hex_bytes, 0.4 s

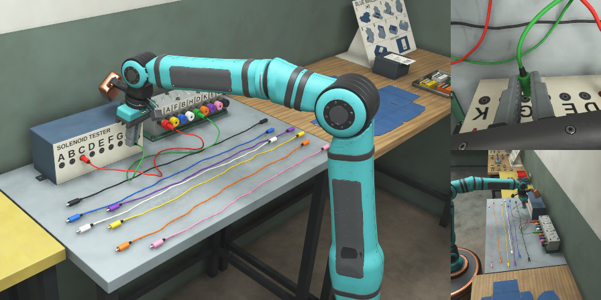R -214 772 1405, -14 99 8, -53 -1 -85, 12. Camera 865, 3 49 87, 100 -6 0

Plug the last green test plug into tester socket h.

7696F994584B80C9ACFF1
